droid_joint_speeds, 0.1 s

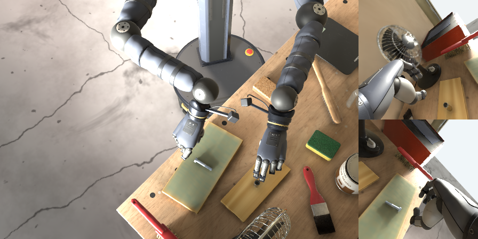R joints 93 33 -90 75 55 -89 86, 686 -253 150, 0 0 -100, 72 -70 0, 16, tips 17 25 106, 17 69 108, 6 43 74, -10 40 66, -21 39 60. L joints 84 -3 -73 35 58 -34 12, 809 -72 180, 40 -15 -91, -78 46 -42, 32, tips 15 -23 125, 23 -70 125, 6 -70 125, -10 -40 66, -22 -39 59. Torso joints 700. Camera 1116 -288 1342, -41 1 -91, 19 98 -8

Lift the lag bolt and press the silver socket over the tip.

[0.16, -0.02, -0.14, -0.04, 0.15, 0.02, -0.02, 0.83, 0.000, 0.000, 0.000, 0.000, 0.000, 0.000, 0.000, 0.000, 0.000, 0.000, 0.000, 0.000, 0.000, 0.000, 0.000, 0.10, -0.04, -0.05, -0.09, 0.16, -0.03, -0.07, 0.66, 0.000, 0.000, 0.000, 0.000, 0.000, 0.000, 0.000, 0.000, 0.000, 0.000, 0.000, 0.000, 0.000, 0.000, 0.000, -0.121]
